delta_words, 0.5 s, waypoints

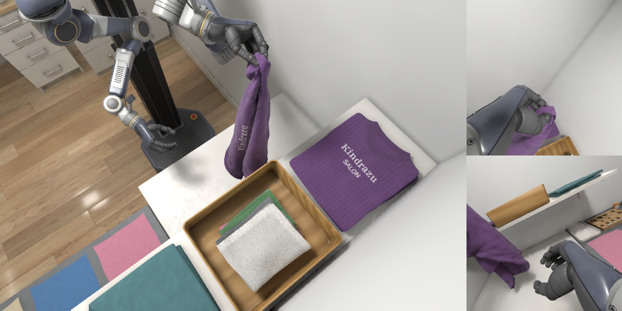R -233 970 457, 87 48 10, 12 -1 -99, 36, tips 15 21 124, 21 72 125, 4 72 125, -12 72 122, -27 75 109. L 53 522 435, 46 32 -83, -88 1 -48, 0, tips 18 -47 121, 21 -60 126, 4 -55 125, -12 -51 122, -28 -53 109. Base. Camera 1286, 0 93 37, 100 0 0

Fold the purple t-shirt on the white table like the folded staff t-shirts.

R right 2 down 4 away 4 tipaway 1 cw 1 close 1t500500500i500501500m500502500r500500500l500500500 L down 2 near 2 tipnear 1 ccw 2 tipleft 1 open 1t503471482i498525488m501508495r500500500l500500500 B501500500
